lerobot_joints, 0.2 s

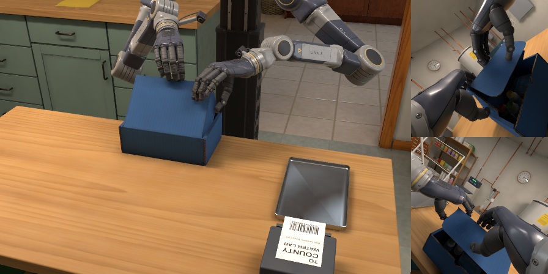R joints 36 32 -66 131 11 -76 30, 453 -30 180, 42 27 -87, 82 30 49, 48, tips 15 16 124, 21 79 126, 4 79 125, -13 79 122, -27 81 109. L joints 65 52 -94 119 34 -32 11, 496 59 143, 53 -31 -79, -53 60 -60, 57, tips 15 -10 124, 22 -82 126, 4 -83 125, -13 -84 122, -27 -86 109. Torso joints 597. Base. Camera 1502 367 644, -83 -26 -50, -29 96 -1
{"right_j1.pos": 36.3, "right_j2.pos": 32.0, "right_j3.pos": -65.8, "right_j4.pos": 130.6, "right_j5.pos": 11.5, "right_j6.pos": -76.1, "right_j7.pos": 30.0, "right_grip.pos": 50, "right_thumb_x.pos": 14.6, "right_thumb_y.pos": 15.8, "right_thumb_z.pos": 124.4, "right_index_x.pos": 21.1, "right_index_y.pos": 78.7, "right_index_z.pos": 125.5, "right_middle_x.pos": 3.7, "right_middle_y.pos": 78.6, "right_middle_z.pos": 125.1, "right_ring_x.pos": -12.7, "right_ring_y.pos": 79.2, "right_ring_z.pos": 121.7, "right_little_x.pos": -27.5, "right_little_y.pos": 80.6, "right_little_z.pos": 109.3, "left_j1.pos": 65.0, "left_j2.pos": 52.1, "left_j3.pos": -93.7, "left_j4.pos": 118.8, "left_j5.pos": 33.8, "left_j6.pos": -32.2, "left_j7.pos": 11.3, "left_grip.pos": 60, "left_thumb_x.pos": 15.2, "left_thumb_y.pos": -10.2, "left_thumb_z.pos": 124.2, "left_index_x.pos": 21.5, "left_index_y.pos": -82.1, "left_index_z.pos": 125.8, "left_middle_x.pos": 3.7, "left_middle_y.pos": -82.8, "left_middle_z.pos": 125.1, "left_ring_x.pos": -12.7, "left_ring_y.pos": -83.9, "left_ring_z.pos": 121.9, "left_little_x.pos": -27.3, "left_little_y.pos": -85.8, "left_little_z.pos": 108.9, "t1.pos": 597.1, "forward.pos": 0.0, "left.pos": 0.0, "turn_left.pos": 0.0}

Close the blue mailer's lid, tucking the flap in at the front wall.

{"right_j1.pos": 47.3, "right_j2.pos": 20.9, "right_j3.pos": -74.5, "right_j4.pos": 129.1, "right_j5.pos": 7.3, "right_j6.pos": -63.8, "right_j7.pos": 22.4, "right_grip.pos": 41, "right_thumb_x.pos": 15.6, "right_thumb_y.pos": 24.8, "right_thumb_z.pos": 123.4, "right_index_x.pos": 21.1, "right_index_y.pos": 73.7, "right_index_z.pos": 125.5, "right_middle_x.pos": 3.7, "right_middle_y.pos": 76.6, "right_middle_z.pos": 125.1, "right_ring_x.pos": -12.7, "right_ring_y.pos": 78.9, "right_ring_z.pos": 121.7, "right_little_x.pos": -27.5, "right_little_y.pos": 79.6, "right_little_z.pos": 109.3, "left_j1.pos": 64.8, "left_j2.pos": 52.2, "left_j3.pos": -93.6, "left_j4.pos": 118.6, "left_j5.pos": 33.9, "left_j6.pos": -32.1, "left_j7.pos": 11.2, "left_grip.pos": 59, "left_thumb_x.pos": 15.6, "left_thumb_y.pos": -10.0, "left_thumb_z.pos": 124.3, "left_index_x.pos": 21.5, "left_index_y.pos": -81.4, "left_index_z.pos": 124.8, "left_middle_x.pos": 3.7, "left_middle_y.pos": -83.0, "left_middle_z.pos": 125.2, "left_ring_x.pos": -12.7, "left_ring_y.pos": -84.1, "left_ring_z.pos": 121.9, "left_little_x.pos": -27.5, "left_little_y.pos": -85.5, "left_little_z.pos": 108.9, "t1.pos": 597.5, "forward.pos": 0.0, "left.pos": 0.0, "turn_left.pos": 0.0}
